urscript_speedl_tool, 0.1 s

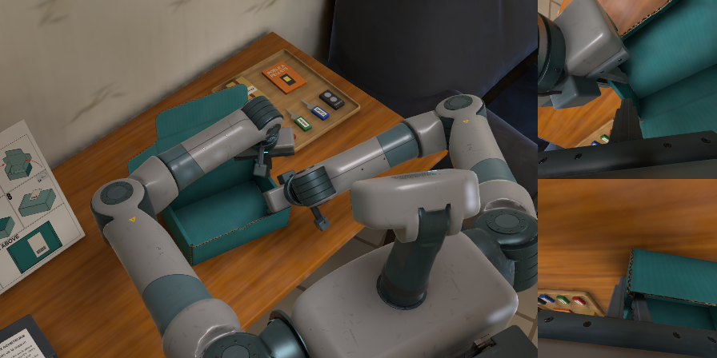R 74 1394 1107, -28 81 52, -87 2 -50, 10. L 54 1326 1131, 8 95 29, -99 10 -9, 0. Base. Camera 1420, 4 77 64, 100 -5 0

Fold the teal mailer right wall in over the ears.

speedl(in_tool([0.000, 0.000, 0.000, 0.00, 0.00, 0.00]), a=5) # right
rq_move(239) # right
speedl(in_tool([0.007, 0.004, 0.025, 0.00, 0.00, 0.00]), a=5) # left
rq_move(255) # left
set_base([0.000, 0.000, 0.00])
